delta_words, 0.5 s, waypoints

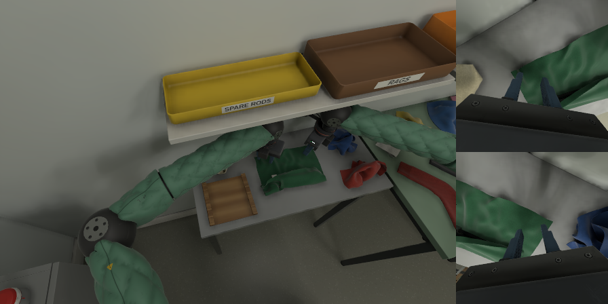R 299 715 452, -9 100 1, 65 5 76, 37. L 125 717 413, 7 100 4, 91 -5 -41, 37. Base. Camera 748, -2 85 52, 100 3 0

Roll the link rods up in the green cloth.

R right 5 up 1 away 11 cw 23 tipright 2 L left 8 up 1 away 7 tipnear 1 ccw 22 tipleft 2 B500500500
